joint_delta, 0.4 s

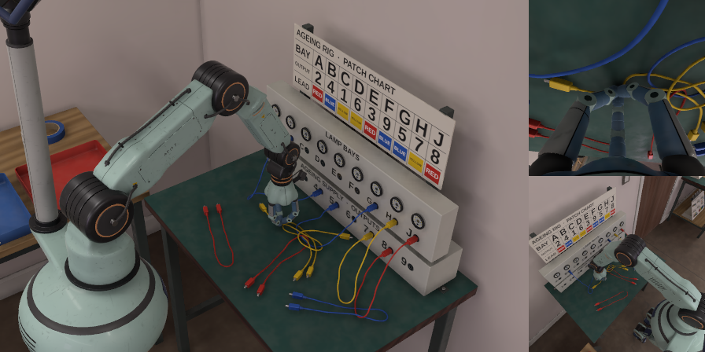R joints -8 56 89 -1 30 117, 531 83 776, 0 0 -100, -31 -95 0, 0, tips 0 -3 147, 7 4 143, -5 5 148. Torso joints 312. Base. Camera -317 -1074 2090, 44 64 -63, 82 -57 0

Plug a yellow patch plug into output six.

R485476575494446521500t500512493i494497496m517488489 B500500500
